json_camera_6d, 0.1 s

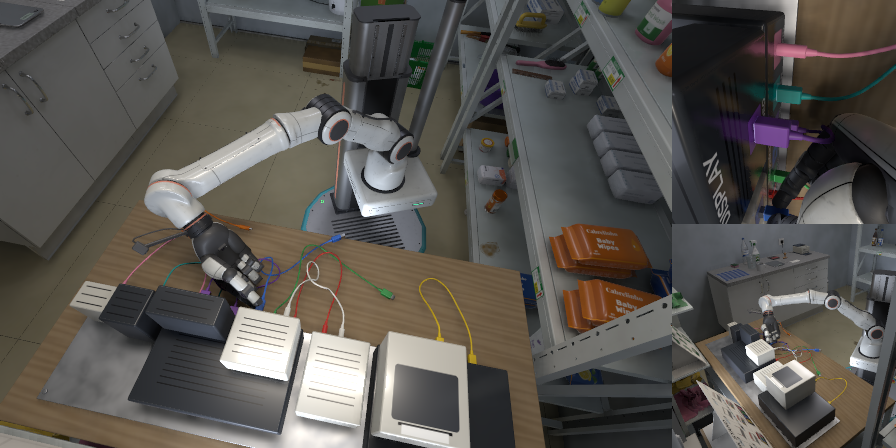R -177 170 724, 74 59 -31, -4 50 86, 0, tips 19 55 175, 23 81 178, 9 63 89, -15 61 79, -31 59 72. Base. Camera 810, 5 -57 -82
{"arm": {"position": [-0.177, 0.170, 0.724], "rotation": [-0.667, 0.628, -0.401, -0.043, 0.504, 0.862], "gripper": 0.000, "thumb": [0.019, 0.055, 0.175], "index": [0.023, 0.081, 0.178], "middle": [0.009, 0.063, 0.089], "ring": [-0.015, 0.061, 0.079], "little": [-0.031, 0.059, 0.072]}, "base": [0.000, 0.000, 0.000]}

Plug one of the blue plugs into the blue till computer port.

{"arm": {"position": [-0.176, 0.173, 0.720], "rotation": [-0.667, 0.633, -0.394, -0.041, 0.497, 0.867], "gripper": 0.000, "thumb": [0.024, 0.078, 0.167], "index": [0.028, 0.055, 0.168], "middle": [0.009, 0.063, 0.090], "ring": [-0.015, 0.061, 0.079], "little": [-0.031, 0.059, 0.072]}, "base": [0.000, 0.000, 0.000]}
